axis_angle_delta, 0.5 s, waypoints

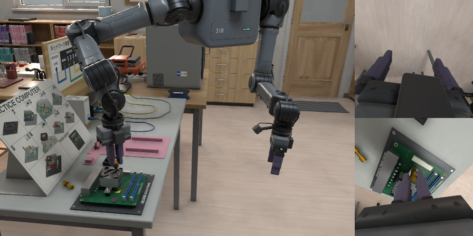R 227 -560 863, 0 -1 -100, -10 99 0, 16. L 390 -18 779, 1 -12 -99, 77 -63 9, 94. Base. Camera 1086 -823 1360, -81 46 -37, 49 87 1

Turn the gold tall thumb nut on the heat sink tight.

right position: 0.1 0.1 0.0; rotation: 0.00 -0.01 -1.00 60.5; gripper: 2.6
left position: 0.0 0.0 0.0
base: 0.0 0.0 0.0
